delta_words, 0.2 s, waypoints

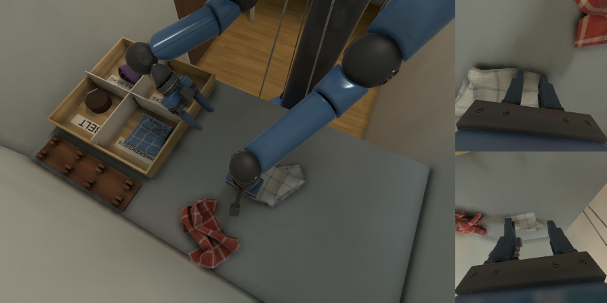R -99 589 349, 58 75 -32, 48 0 88, 60. L 20 712 159, 1 100 0, -88 0 48, 30. Base. Camera 731, -4 93 37, 100 4 0

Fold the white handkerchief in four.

R right 0 L right 0 B500500500
